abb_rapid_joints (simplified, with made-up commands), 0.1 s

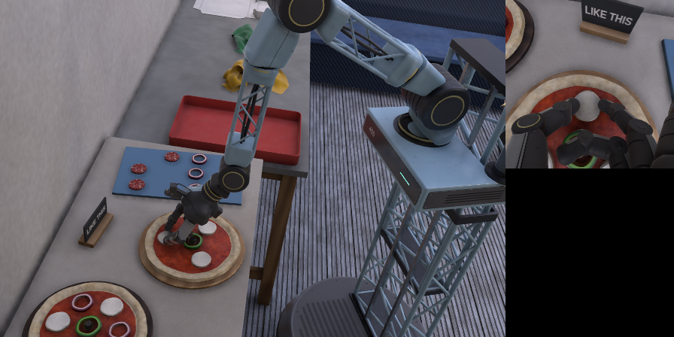R joints 0 54 2 120 19 -29 83, 738 -13 50, 55 -12 -82, -20 -98 0, 29, tips 0 -28 175, 30 128 154, 0 24 181, -30 -25 119. Torso joints 711. Camera 908 1061 1162, -26 -74 -62, -96 24 12
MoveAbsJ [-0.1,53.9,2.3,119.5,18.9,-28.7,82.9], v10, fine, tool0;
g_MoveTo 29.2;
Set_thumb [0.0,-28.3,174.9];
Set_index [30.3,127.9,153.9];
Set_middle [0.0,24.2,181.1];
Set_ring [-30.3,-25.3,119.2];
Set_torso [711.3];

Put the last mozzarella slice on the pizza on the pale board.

g_MoveTo 24.3;
Set_thumb [0.0,-28.7,176.8];
Set_index [30.3,128.9,152.9];
Set_middle [0.0,19.2,180.3];
Set_ring [-30.3,-24.8,119.0];
